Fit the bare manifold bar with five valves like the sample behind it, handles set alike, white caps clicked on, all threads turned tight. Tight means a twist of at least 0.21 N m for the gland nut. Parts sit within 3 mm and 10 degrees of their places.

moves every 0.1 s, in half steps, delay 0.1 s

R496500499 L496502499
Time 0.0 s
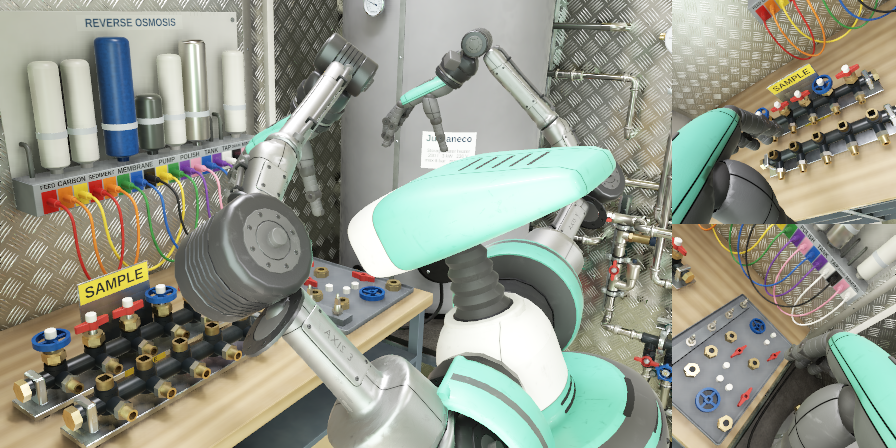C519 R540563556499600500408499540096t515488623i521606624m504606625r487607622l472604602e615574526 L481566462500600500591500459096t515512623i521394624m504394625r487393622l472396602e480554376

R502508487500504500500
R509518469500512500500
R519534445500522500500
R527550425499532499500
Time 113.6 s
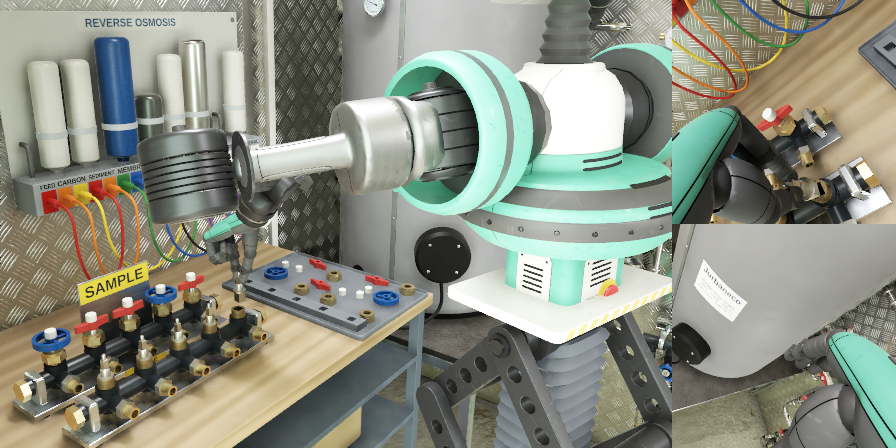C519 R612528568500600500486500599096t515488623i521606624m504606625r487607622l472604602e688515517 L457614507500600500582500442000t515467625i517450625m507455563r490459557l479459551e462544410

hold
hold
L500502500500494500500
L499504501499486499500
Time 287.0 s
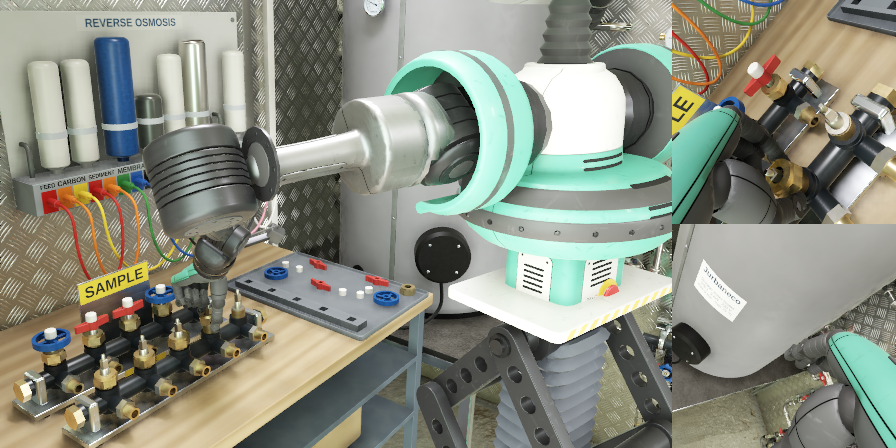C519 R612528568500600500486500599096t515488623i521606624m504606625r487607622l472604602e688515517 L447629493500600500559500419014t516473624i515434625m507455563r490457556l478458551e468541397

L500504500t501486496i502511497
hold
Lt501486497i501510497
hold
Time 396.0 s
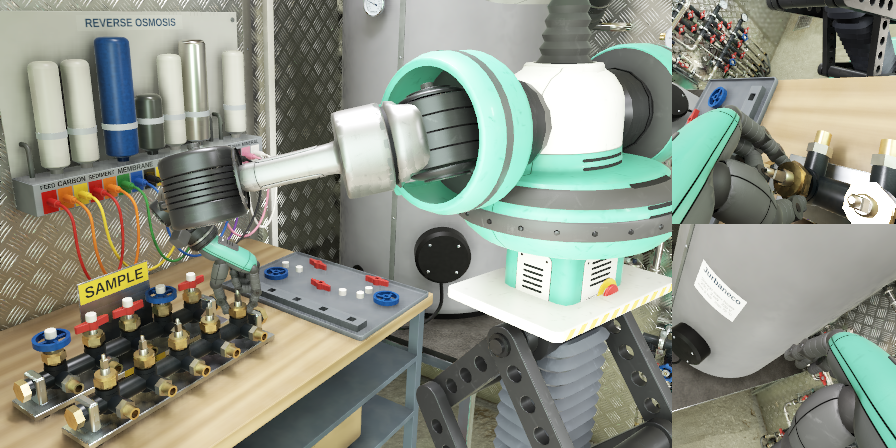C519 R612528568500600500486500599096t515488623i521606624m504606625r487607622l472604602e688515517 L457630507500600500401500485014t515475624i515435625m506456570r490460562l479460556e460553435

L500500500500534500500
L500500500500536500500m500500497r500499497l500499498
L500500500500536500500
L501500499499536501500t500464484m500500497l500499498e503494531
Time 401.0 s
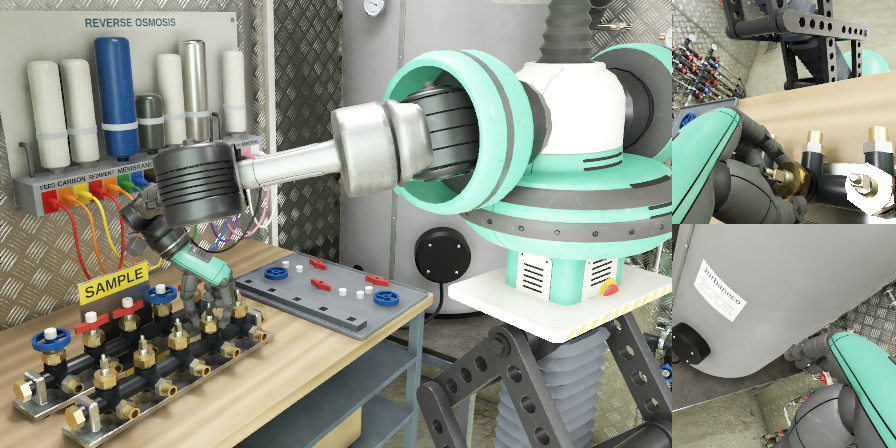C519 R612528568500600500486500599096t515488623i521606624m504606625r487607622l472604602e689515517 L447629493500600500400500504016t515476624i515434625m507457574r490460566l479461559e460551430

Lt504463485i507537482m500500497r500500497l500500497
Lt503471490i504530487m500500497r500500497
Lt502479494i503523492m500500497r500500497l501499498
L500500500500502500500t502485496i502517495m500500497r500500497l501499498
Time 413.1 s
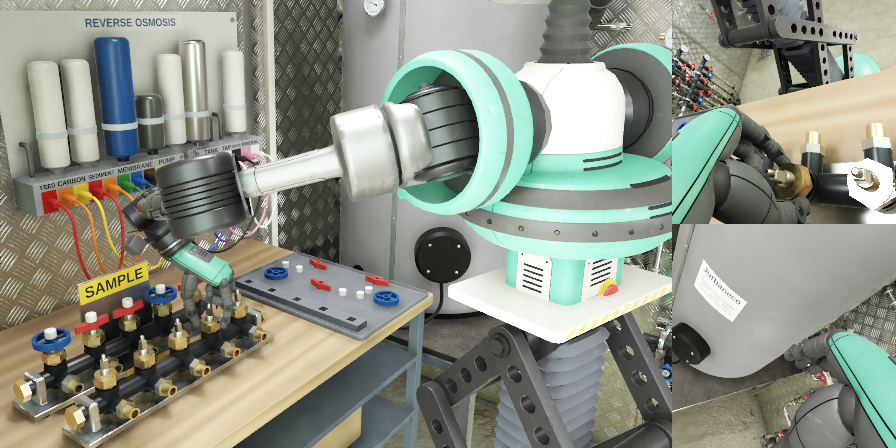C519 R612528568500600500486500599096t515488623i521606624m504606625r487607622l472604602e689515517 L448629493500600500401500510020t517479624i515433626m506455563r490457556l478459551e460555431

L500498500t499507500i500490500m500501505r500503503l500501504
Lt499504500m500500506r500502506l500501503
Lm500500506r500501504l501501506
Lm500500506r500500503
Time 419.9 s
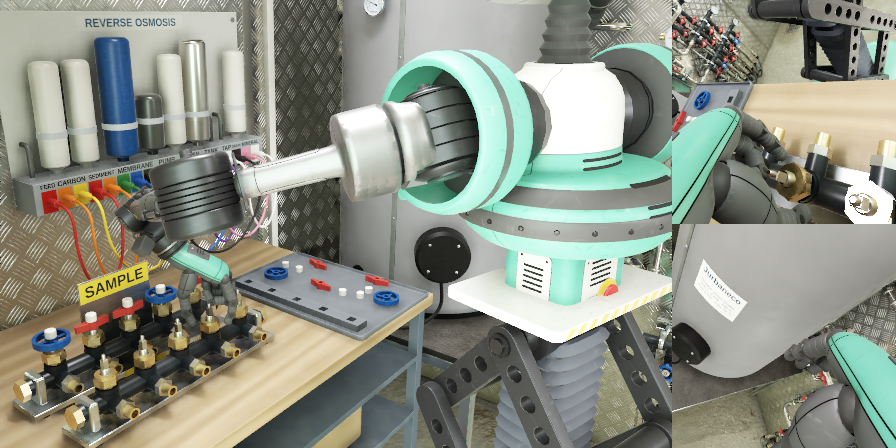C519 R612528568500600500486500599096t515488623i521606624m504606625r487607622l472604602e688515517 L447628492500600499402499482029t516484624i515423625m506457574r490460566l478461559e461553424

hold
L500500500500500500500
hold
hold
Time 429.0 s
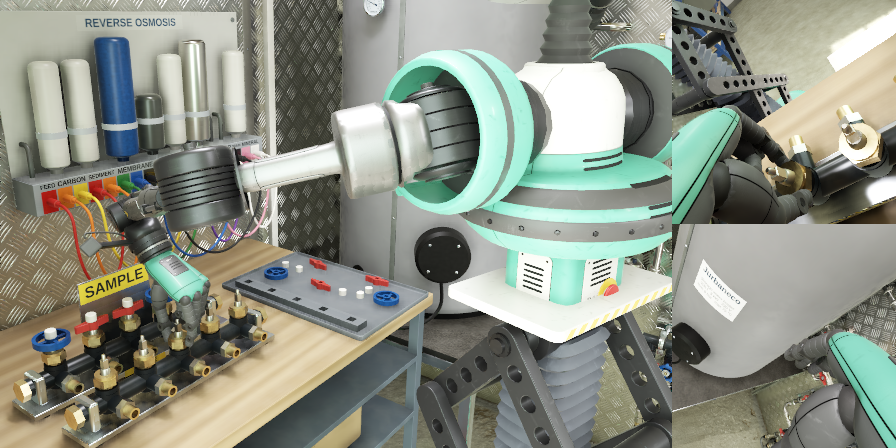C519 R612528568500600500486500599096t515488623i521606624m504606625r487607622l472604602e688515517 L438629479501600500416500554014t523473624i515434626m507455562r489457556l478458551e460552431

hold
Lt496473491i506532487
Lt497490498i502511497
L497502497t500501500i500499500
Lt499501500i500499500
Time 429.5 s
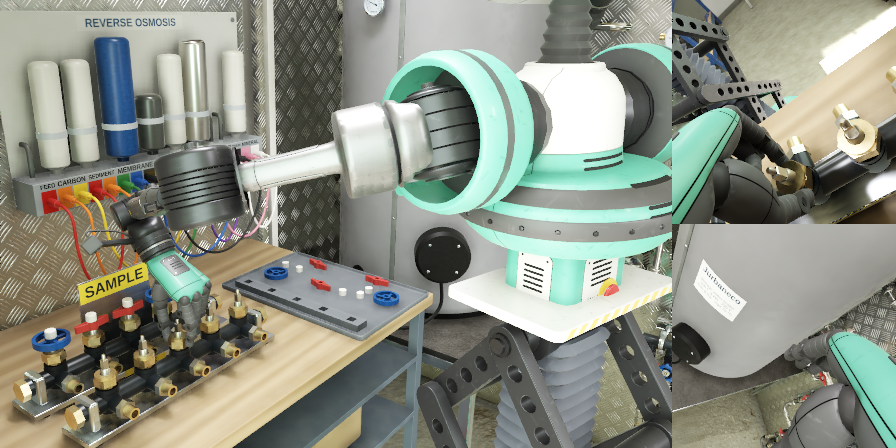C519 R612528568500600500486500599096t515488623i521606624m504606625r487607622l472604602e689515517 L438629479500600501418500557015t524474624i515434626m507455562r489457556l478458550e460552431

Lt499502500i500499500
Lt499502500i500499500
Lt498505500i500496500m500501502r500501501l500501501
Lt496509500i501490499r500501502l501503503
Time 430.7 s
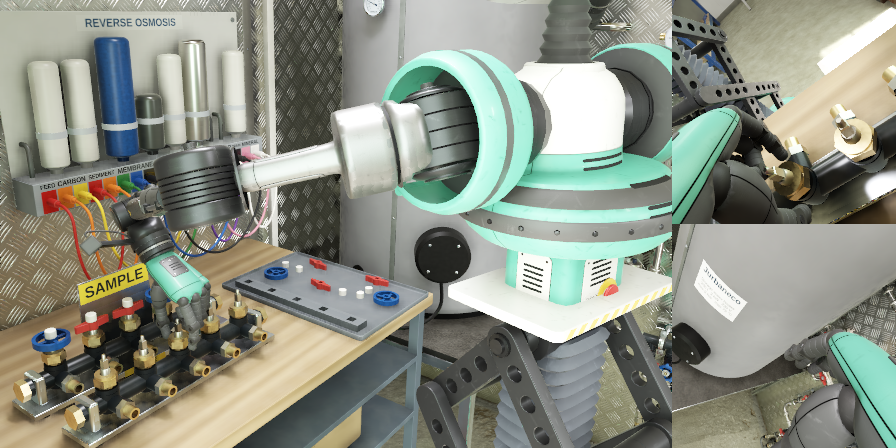C519 R612528568500600500486500599096t515488623i521606624m504606625r487607622l472604602e688515517 L437629478500600500418500557030t516484624i515423625m506456574r490461564l478461559e460552431

L500462497500498500500r500499501
L496450493500486500500r500499501
L490450487500470500500r500500501
L486458480500454500500
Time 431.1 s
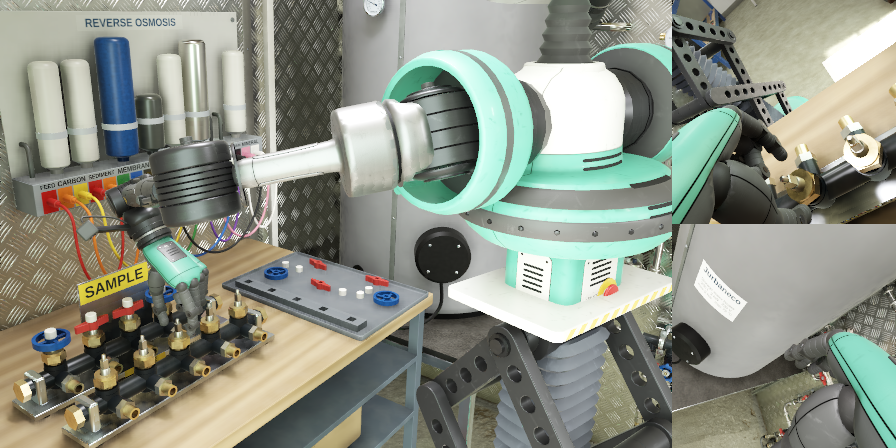C519 R612528568500600500486500599096t515488623i521606624m504606625r487607622l472604602e688515517 L437622477500600500415500552030t516484624i515423625m507456574r490460566l478461559e460550428

L482468476500444500500
L480476472500438500500
L479480470500436500500
L479490470500436500500
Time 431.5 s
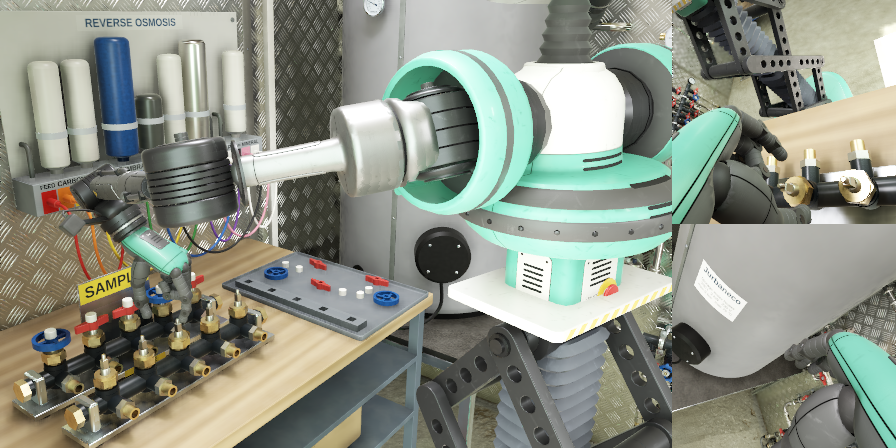C519 R612528568500600500486500599096t515488623i521606624m504606625r487607622l472604602e688515517 L433615472499600500401499515030t516484624i515423625m507456574r490460566l478461559e460547420

L480502472501436499500
L480516472501438499500
L480526474500442500500
L485540479500454500500
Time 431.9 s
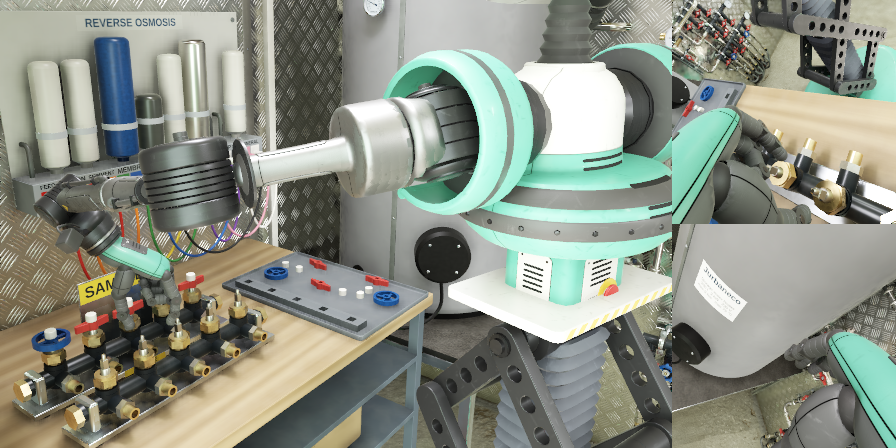C519 R612528568500600500486500599096t515488623i521606624m504606625r487607622l472604602e688515517 L429617467500600500404500471030t516484624i515423625m507456574r490460566l478461559e462545411

L489550486500466500500
L494552491
L499544499501494501500e497504508
L500526500e497500508
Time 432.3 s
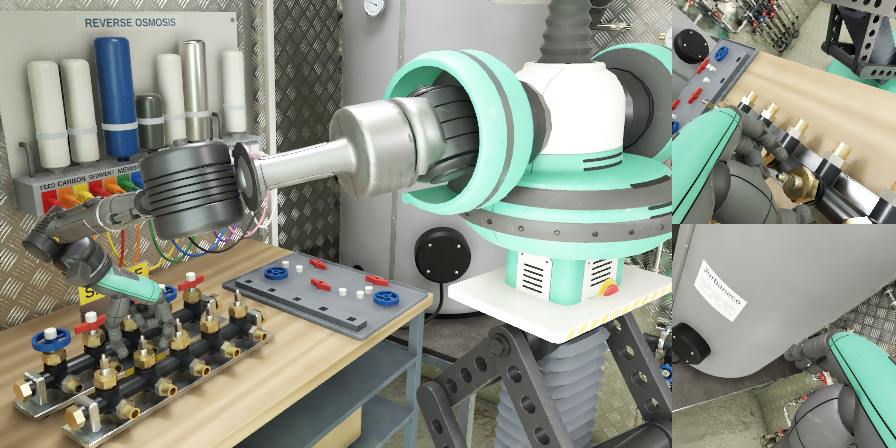C519 R612528568500600500486500599096t515488623i521606624m504606625r487607622l472604602e689515517 L427625464501600500412500452030t516484624i515423625m507456574r490460566l478461559e463547408

Le497500503
hold
hold
L501498499t499497500i500502500
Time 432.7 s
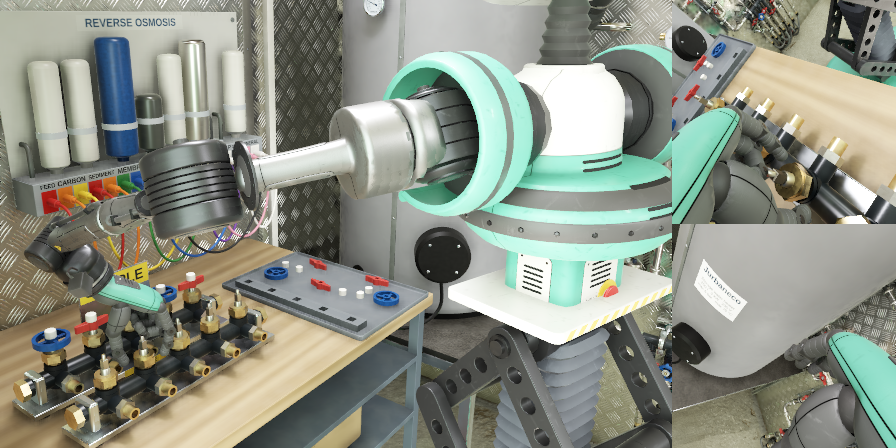C519 R612528568500600500486500599096t515488623i521606624m504606625r487607622l472604602e688515517 L427629464500600500412500452030t516484624i515423625m507456574r490460566l478461559e463547409

Lt499495500i500504500
L501502499t500495500i500504500
L501504499t500496500i500504500
L501506499t500496500i500504500
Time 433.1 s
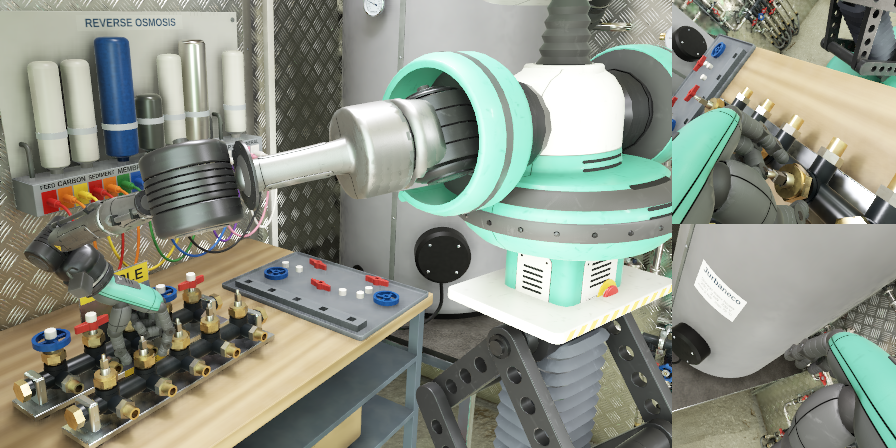C519 R612528568500600500486500599096t515488623i521606624m504606625r487607622l472604602e688515517 L427629464500600500412500452023t515480624i515427625m507456574r490460566l478461559e463547409

Lt500496500i500504500
Lt500496500i500504500
L499504499t500501500i500504500
Li500504500
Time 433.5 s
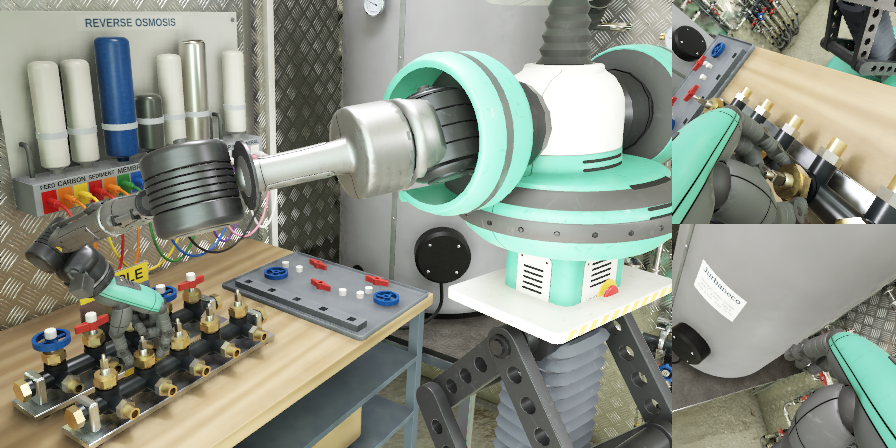C519 R612528568500600500486500599096t515488623i521606624m504606625r487607622l472604602e688515517 L427629464500600500412500452018t515477624i515431625m507456574r490460566l478461559e463547409

Li500504500
Lt501493499i501505499
Lt502478495i503519494m500500498r500499498l500499498
Lt503465488i505531486m500500497r500500497l501500497
Lt504462485i506535483r500500497l501499497
Lt504462484i506536482m500500497r500500497l501499497
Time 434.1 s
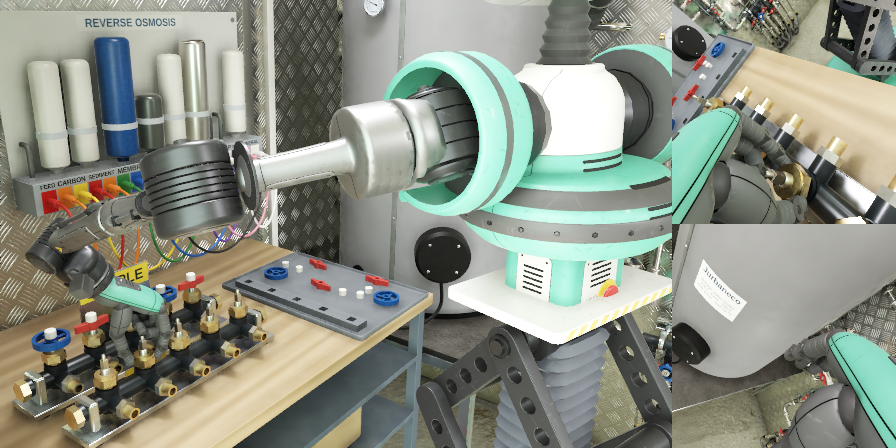C519 R612528568500600500486500599096t515488623i521606624m504606625r487607622l472604602e688515517 L427629464500600500412500452015t515475624i516435625m507456572r490460564l479461558e463547409

L501502496500504500500m500500497r500500497
L501502499500516500500m500500497r500500497l500500498
L500502500499528499500m500500497r500500497l500500498
L500502500499534499500
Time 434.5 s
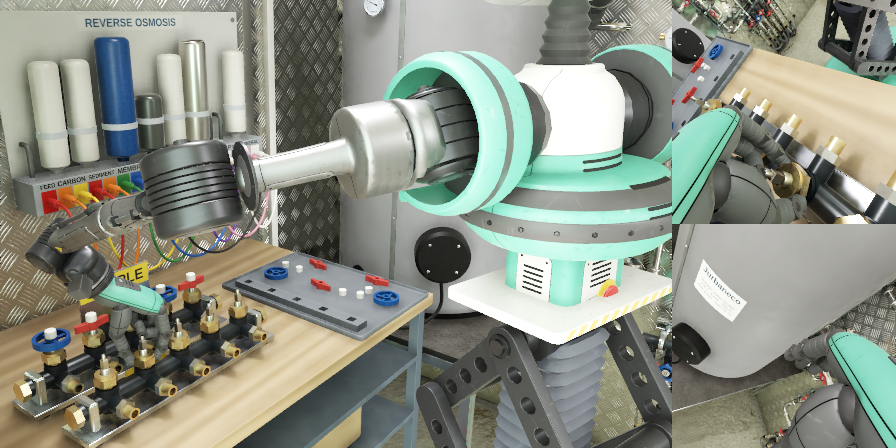C519 R612528568500600500486500599096t515488623i521606624m504606625r487607622l472604602e688515517 L427629464500600500410500456014t516474624i515435625m507456569r490460560l479460554e463547410

L501502499500536500500t502463484m500500497r500499497l500499498
L500502497500538500500
L500502497500538500500t500463484m500500497
L501502499500538500500t499463484r499499499l500499499
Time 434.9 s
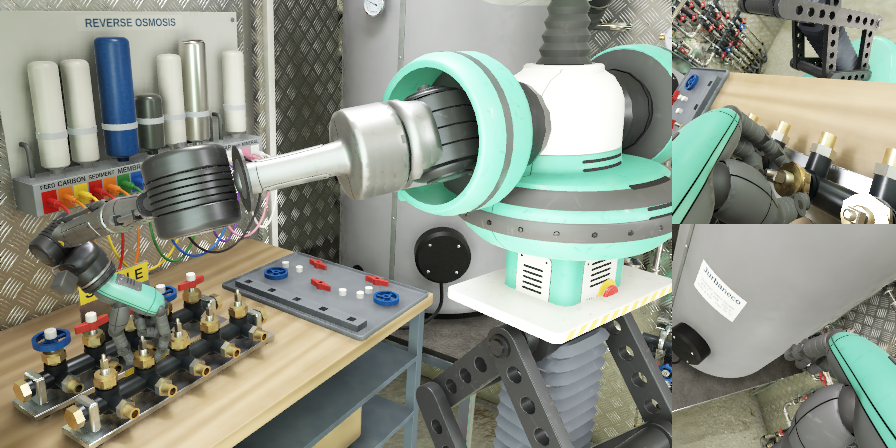C519 R612528568500600500486500599096t515488623i521606624m504606625r487607622l472604602e688515517 L427629464500600500402500478014t519474624i515435625m507456565r491459557l479459552e461549415

L501500499500538500500
L500502500499538499500
L500502500499538499500t498463484m500499499r500498499
L501500499499538501500
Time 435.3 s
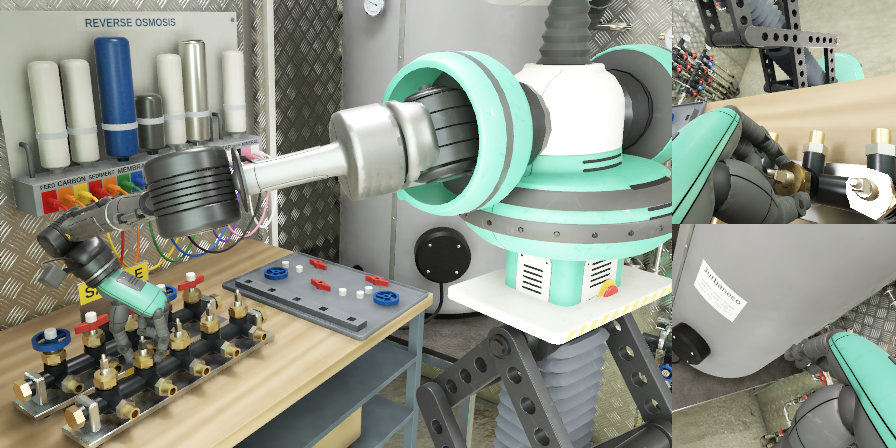C519 R612528568500600500486500599096t515488623i521606624m504606625r487607622l472604602e688515517 L427629464500600501400500503014t520474624i515435625m507456563r490458556l478458551e461551420

L500500497499536501500
L500502497500524500500t494463484
hold
hold
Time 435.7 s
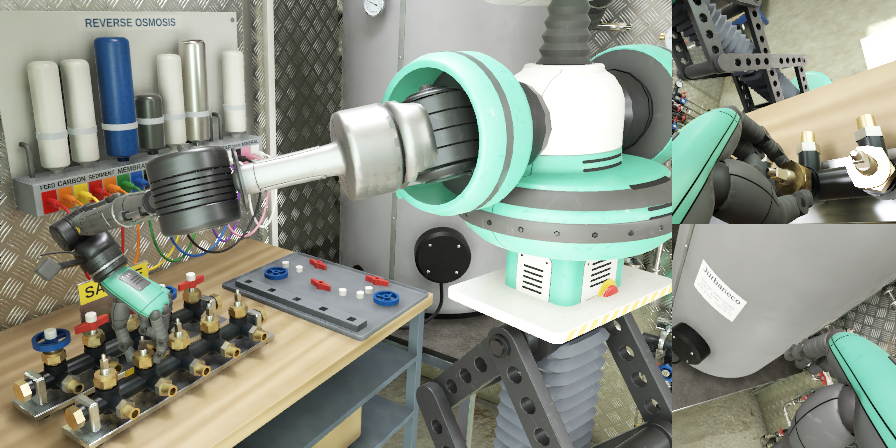C519 R612528568500600500486500599096t515488623i521606624m504606625r487607622l472604602e688515517 L427629464500600500403500525014t522474624i515435625m507455562r490457556l478458551e460551422

Lt496472490i505528488
Lt497490498i502510498
Lt500501500i500499500
L499500499
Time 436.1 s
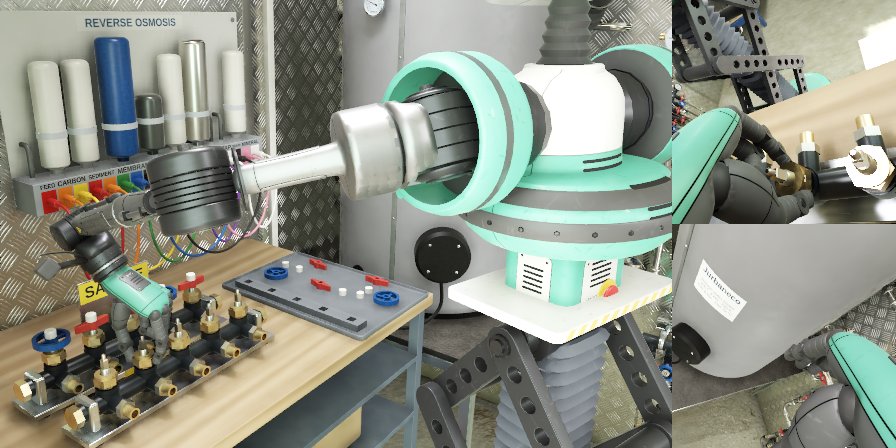C519 R612528568500600500486500599096t515488623i521606624m504606625r487607622l472604602e688515517 L427629464500600500403500525016t522475624i516434625m507455562r490457556l478458551e460551422

Lt500501500i499499500
Lt500502500i500499500
Lt499506500i500495500m500501502r500501501l500501501
Lt496509500i500489500m500501505r500501502l500500503
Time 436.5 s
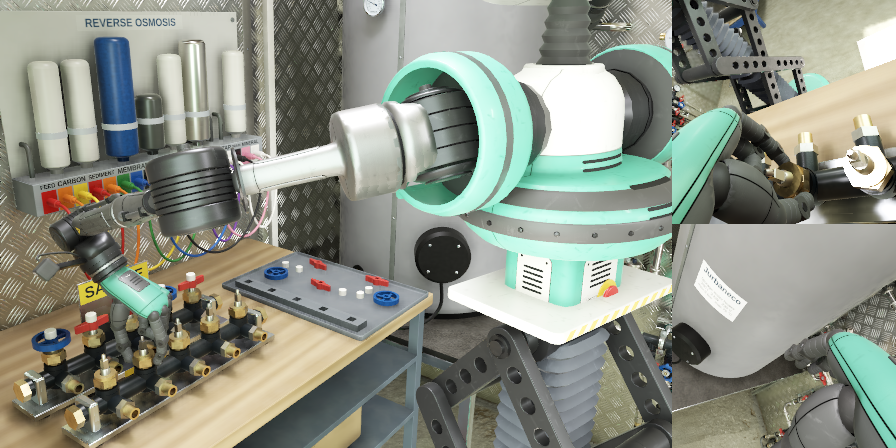C519 R612528568500600500486500599096t515488623i521606624m504606625r487607622l472604602e688515517 L427629464500600500403500526019t522477624i515431625m507455562r490457556l478458551e460551422

Lt495506500i500491500m500501506r500502506l501502505
Lt495503500i500496500m500500506r500501504l500501503
Lm499500506r500503504l501502504
Lt498500500i500501500m499501505r500502504l501501504
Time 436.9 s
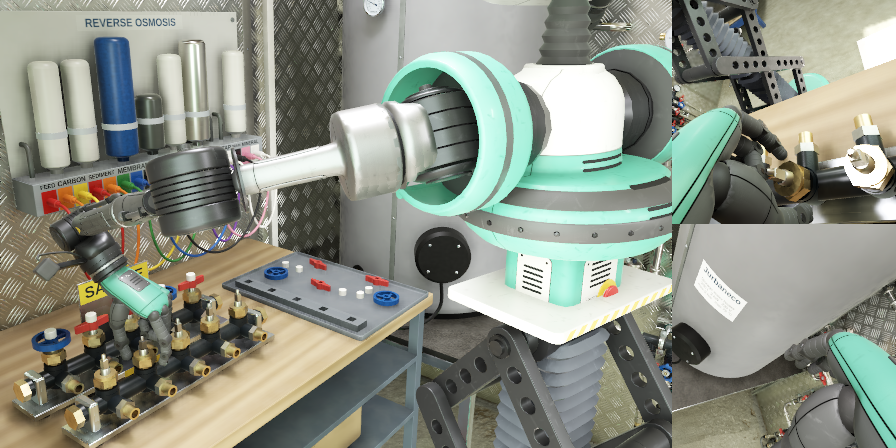C519 R612528568500600500486500599096t515488623i521606624m504606625r487607622l472604602e688515517 L427629464500600500403500526030t517484624i515422625m507456570r490459561l478460555e460551423

L500496500l501501503
L500480500l500500502
L500462497500498500500r500499501
L493448490500486500500r500499501
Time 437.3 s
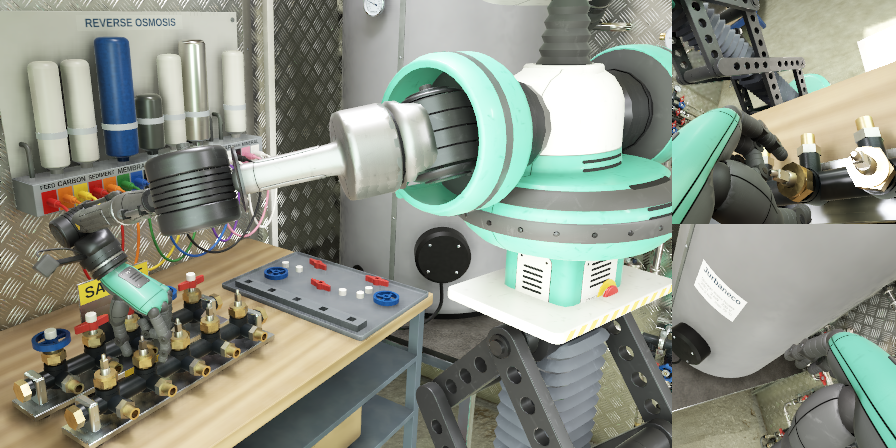C519 R612528568500600500486500599096t515488623i521606624m504606625r487607622l472604602e688515517 L427627464500600500403500526030t515484624i515422625m506457574r490461565l479461559e460551422

L485444479500472500500r500499501
L475450466500456500500
L469462455499444499500
L465488450500440500500e507484468
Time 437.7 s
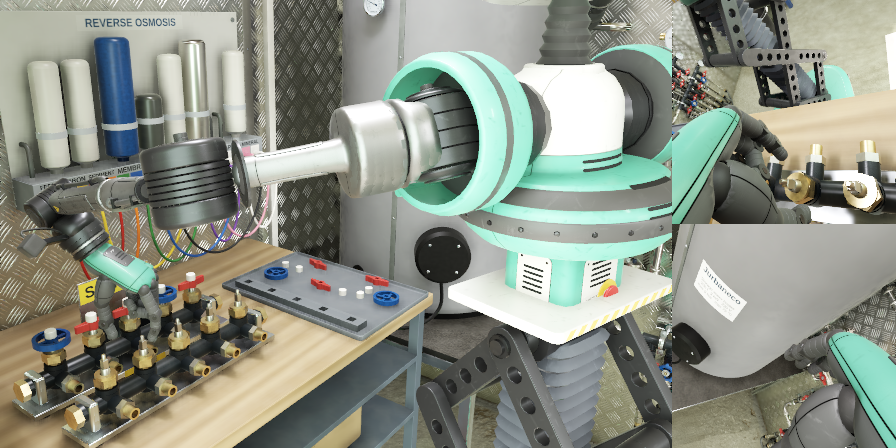C519 R612528568500600500486500599096t515488623i521606624m504606625r487607622l472604602e688515517 L424617459499600500400499503030t515484624i515423625m506457574r490460566l479461560e461547416

L468516453500442500500
L473540464500454500500
L482556476500470500500
L490552490501484501500
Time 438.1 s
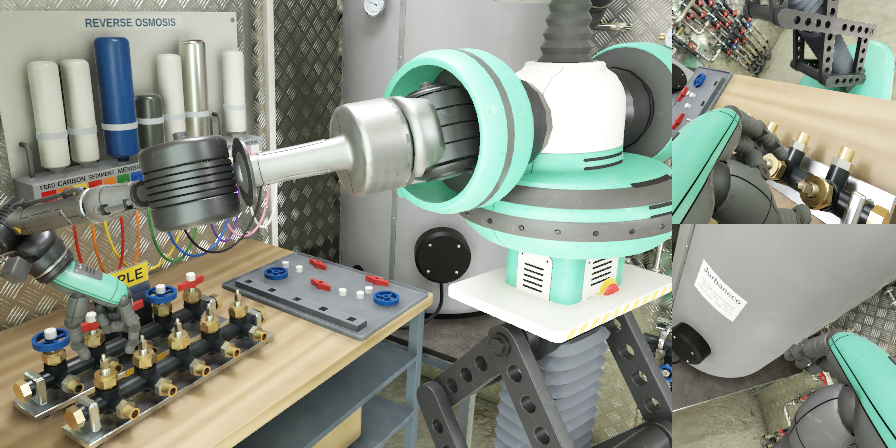C519 R612528568500600500486500599096t515488623i521606624m504606625r487607622l472604602e689515517 L418621450500600500406500467030t515484624i515423625m506457574r490460566l479461560e462546411

L497542497
L501524499
L500508500500502500500
hold
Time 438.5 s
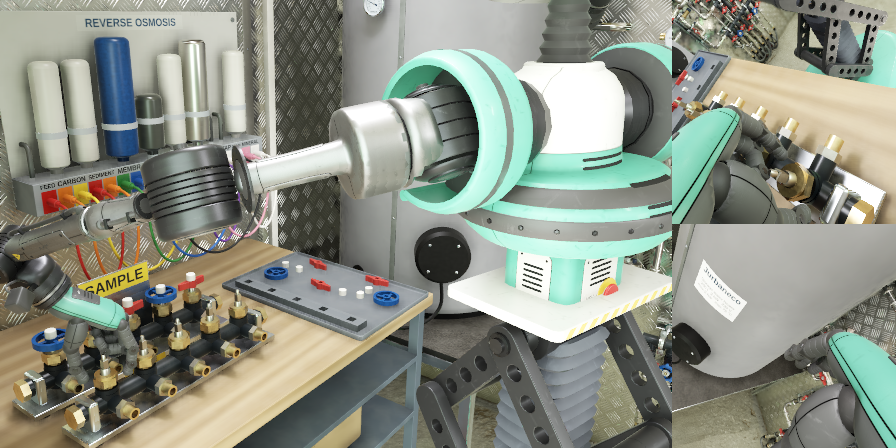C519 R612528568500600500486500599096t515488623i521606624m504606625r487607622l472604602e689515517 L417628450500600500407500463030t515484624i515423625m506457574r490460566l479461560e462549413

hold
L501502499t500497500i500503500
L503502497500498500500t500495500i500505500
L503504497i500505500
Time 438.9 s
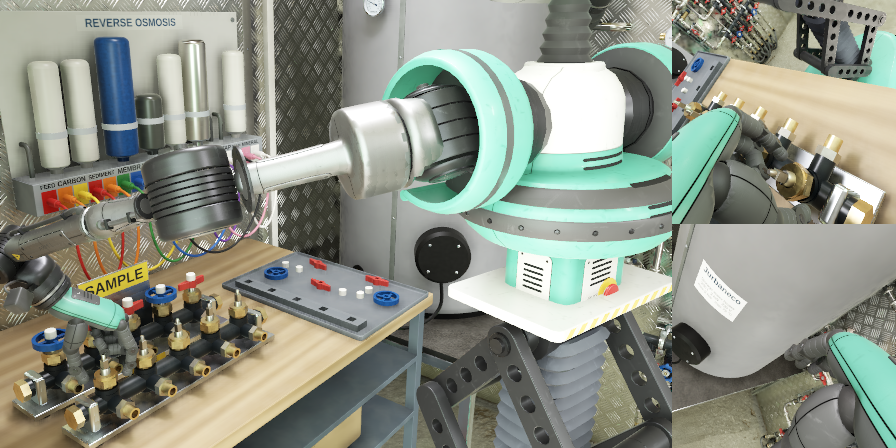C519 R612528568500600500486500599096t515488623i521606624m504606625r487607622l472604602e689515517 L417628450500600500407500463027t515483624i515424625m506457574r490460566l479461560e462549414

Lt500496500i500505500
L500504500t500496500i500505500
L500504500t500496500i500505500m500499501
L500504500t500496500i500505500
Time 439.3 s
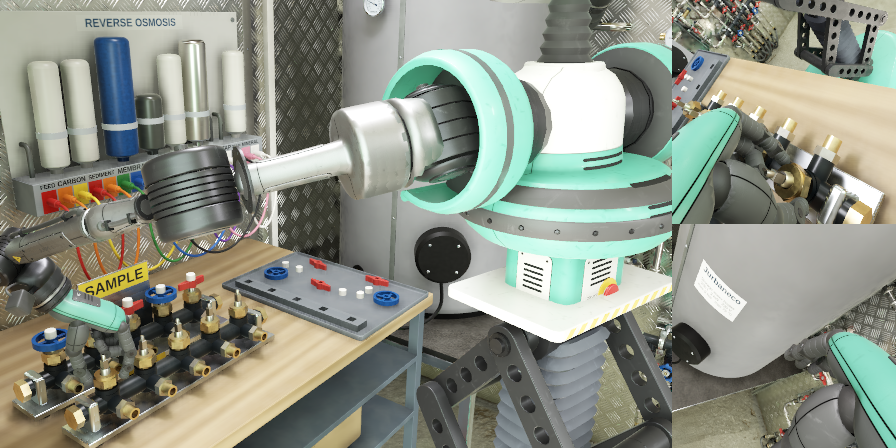C519 R612528568500600500486500599096t515488623i521606624m504606625r487607622l472604602e689515517 L417629449500600500407500463019t516478624i515430626m506457573r490460566l479461560e462549413

Lt500501500i500506500
Lt499501500i500506500
Lt500492498i501508498m500500501
Lt501476493i503521492m500500498r500500498l500500498
Lt503464486i506533484m500500497r500500497l501500497
Lt504461484i507535482m500500497r500500497
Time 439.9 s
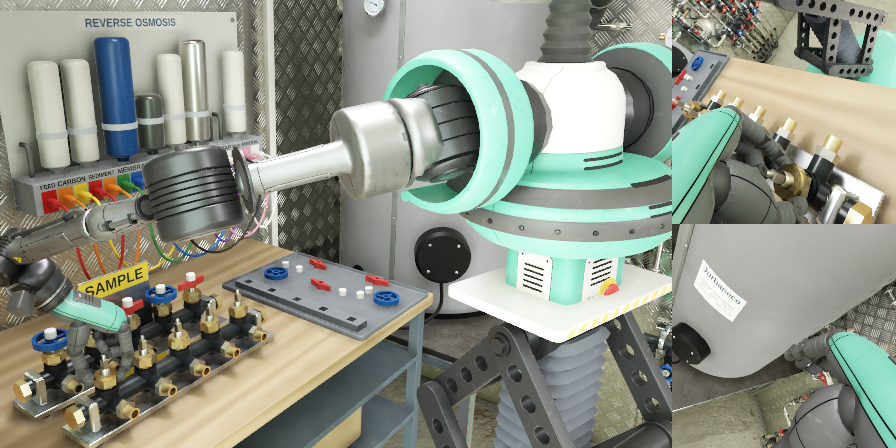C519 R612528568500600500486500599096t515488623i521606624m504606625r487607622l472604602e689515517 L417629450500600500407500463016t515476624i515435625m506456573r490460565l478461559e462550414

Li507535482m500500497r500500497l501499497
Lm500500497r500500497
L500500497500502500500m500500497r500500497l500500498
L499500499500514500500m500500497r500500497l500500498
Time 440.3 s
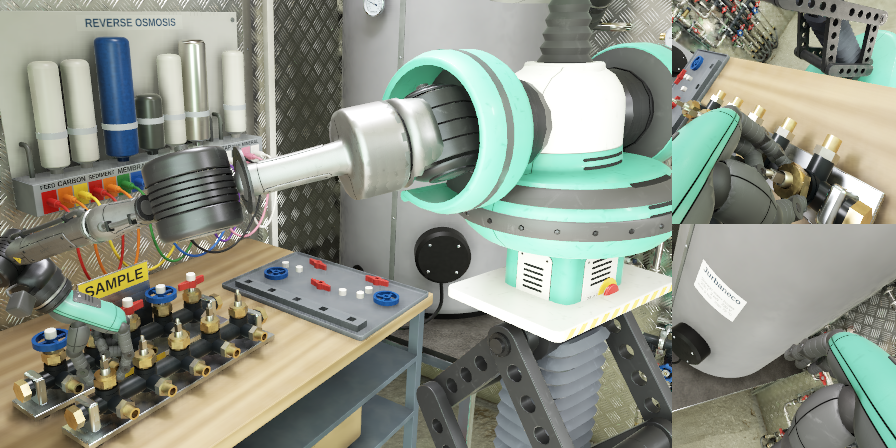C519 R612528568500600500486500599096t515488623i521606624m504606625r487607622l472604602e689515517 L417629450500600500407500463014t516475624i515435625m506456569r490460561l479460555e462550414

L499502499500528500500
L499502499500536500500m500500497r500499498l500499498
L499500499500536500500
L500500500500536500500m500500497r499499498l500499498
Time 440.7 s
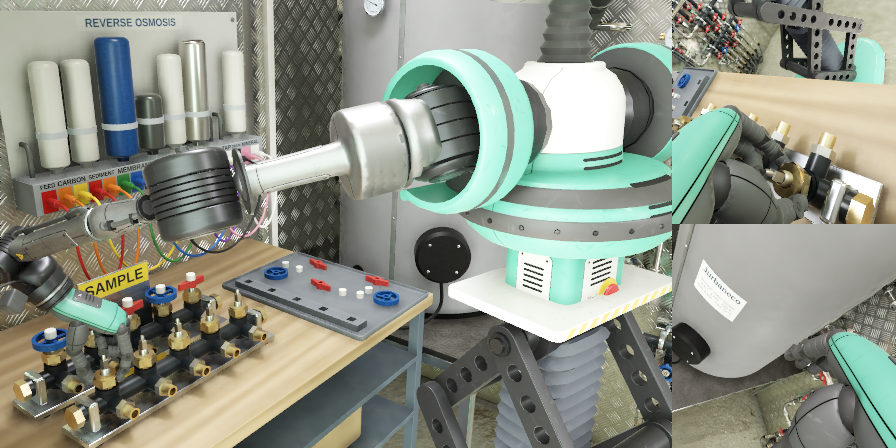C519 R612528568500600500486500599096t515488623i521606624m504606625r487607622l472604602e689515517 L417629450500600500403500477014t517474624i515435625m506456566r491460558l479460553e461551417

L500502500499536501500
L500502500499538501500
L500500500500538500500t500463484m500499499r500498499l500499499
L499500499500536500500
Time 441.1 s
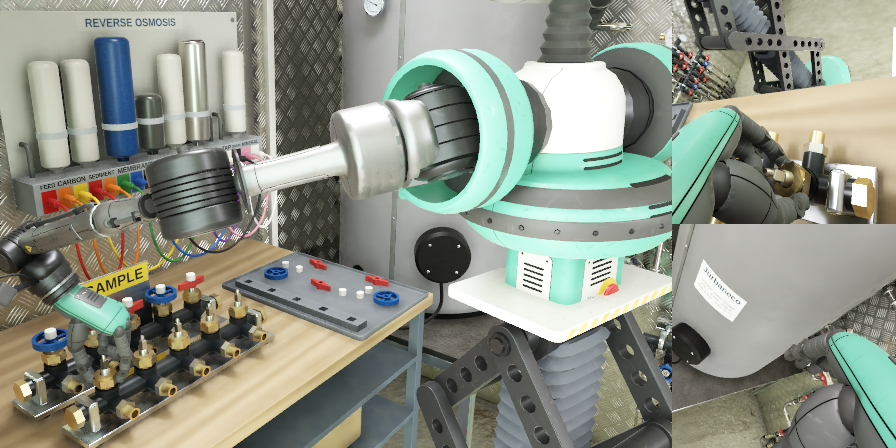C519 R612528568500600500486500599096t515488623i521606624m504606625r487607622l472604602e689515517 L417630450500600500400500502014t518474624i515435625m506456563r490459556l478459551e461551421

L500502500500536500500e496494513
L500502500500536500500
L500500500500536500500
L500500500500524500500
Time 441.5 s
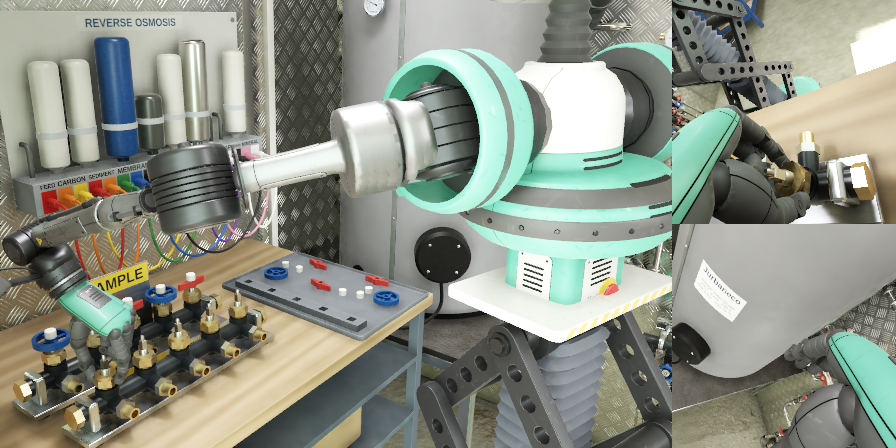C519 R612528568500600500486500599096t515488623i521606624m504606625r487607622l472604602e689515517 L417630450500600500404500527015t520474624i515435625m506455562r490457556l478458550e460550423

Lt496463485i507536482
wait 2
Lt496481494i503520493
Lt500500499i500501500
Lt500501500i500499500
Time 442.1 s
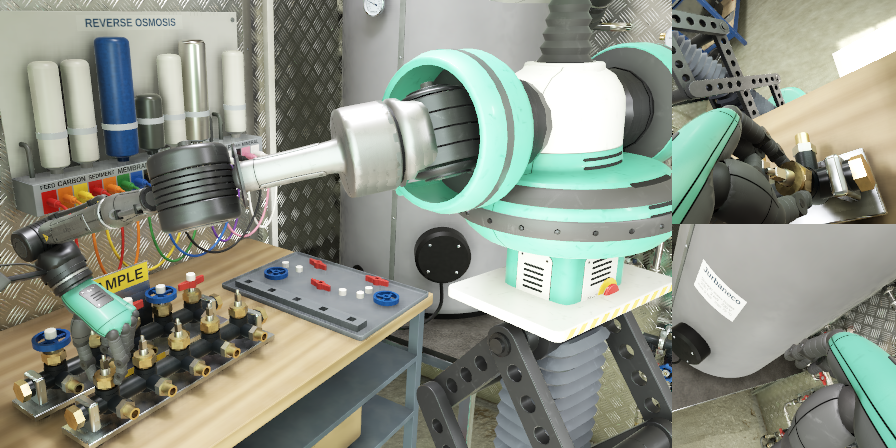C519 R612528568500600500486500599096t515488623i521606624m504606625r487607622l472604602e689515517 L417629450500600501407500536015t521474624i515435625m506455562r490457556l478458550e460550423

Lt500501500i500499500
Lt499502500i500499500
Li500498500
Lt497508500i501492500m500501504r500502504l500502503
Lt496508501i501491500m500502507r500501504l500501503
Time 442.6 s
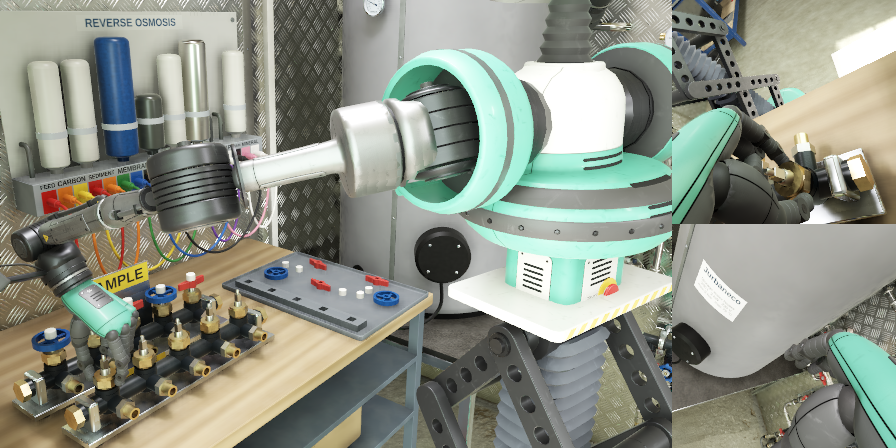C519 R612528568500600500486500599096t515488623i521606624m504606625r487607622l472604602e689515517 L417630450500600500407500537020t521477624i515431626m506455562r490457556l478458550e460550423

Lt495505501i500494500m500502507r500502507l501502505
Lm500500506l501501503
Lm500500505r500500503
Lr500500502l500500502
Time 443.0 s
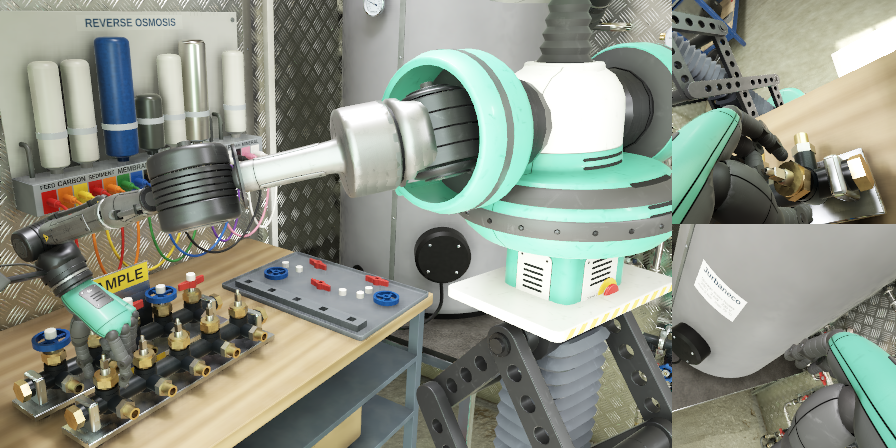C519 R612528568500600500486500599096t515488623i521606624m504606625r487607622l472604602e689515517 L417630450500600500407500537030t516484625i515423626m506457570r490460563l478460556e460550423

Lm500500502r500500502
Lr500500502l500500502
L500498500r500500502l500500502
hold
L499496499500484500500
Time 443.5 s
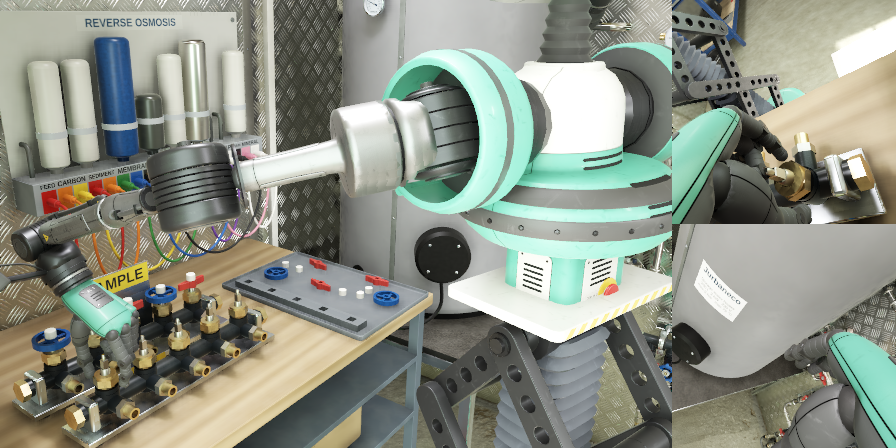C519 R612528568500600500486500599096t515488623i521606624m504606625r487607622l472604602e689515517 L417629450500600501407500537030t516484625i515423626m506457574r490459566l478460559e460550423

L499492499500458500500
L499492499500430500500
L499496499500408500500
L500500500500394500500
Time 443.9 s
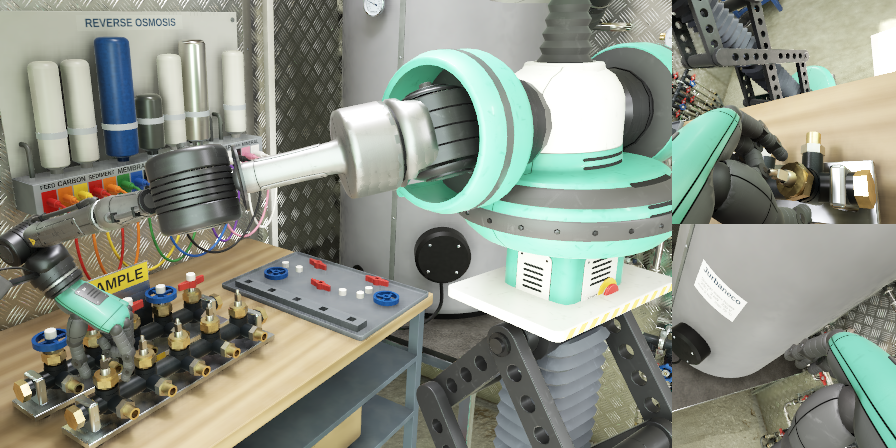C519 R612528568500600500486500599096t515488623i521606624m504606625r487607622l472604602e689515517 L417628450500600500400500504030t516484625i515423626m506457574r490459566l478460559e460550421

L500500500500390500500t499500500
L500498500501398499500
L500498500503412500500
L500498500501436501500
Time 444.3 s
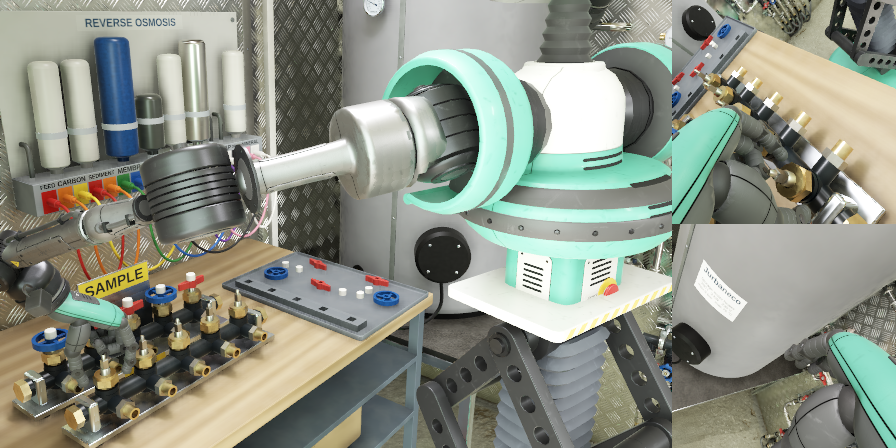C519 R612528568500600500486500599096t515488623i521606624m504606625r487607622l472604602e689515517 L417628450500600499423500436030t515484625i515423626m506457574r490459566l478460559e463548408

L500498500501468501500
hold
hold
hold
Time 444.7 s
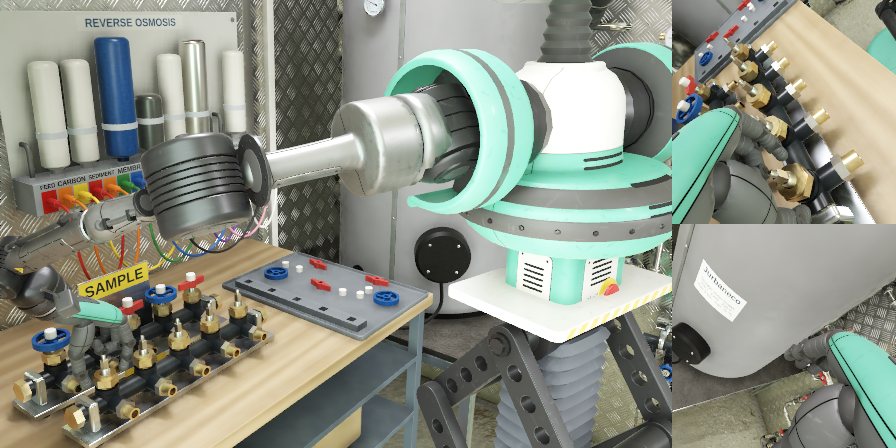C519 R612528568500600500486500599096t515488623i521606624m504606625r487607622l472604602e689515517 L417628450500600500438500421030t515484625i515423626m506457574r490459566l478460559e466544401

L503502497500498500500t500494500i500505500
L506502497500494500500
L504504499t500494500i500506500
Lt500495500i500506500
